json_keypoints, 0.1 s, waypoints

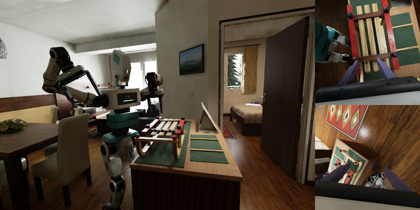R 406 -435 445, 26 32 -91, -60 -69 -42, 128. L 461 21 311, -13 24 -96, 88 48 0, 70. Base. Camera 1198 -723 504, -69 71 -14, 72 69 -5
{"right": {"points": [375.0, -473.8, 554.4, 450.5, -384.2, 476.0, 362.4, -485.9, 414.5]}, "left": {"points": [477.0, -8.1, 425.8, 500.8, 42.8, 310.6, 421.6, -0.5, 310.4]}, "base": [0.0, 0.0, 0.000]}

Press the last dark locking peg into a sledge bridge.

{"right": {"points": [375.0, -473.1, 554.5, 450.9, -384.3, 475.6, 362.2, -485.8, 414.6]}, "left": {"points": [476.1, -7.9, 428.5, 499.4, 42.9, 313.1, 420.6, -1.2, 313.1]}}
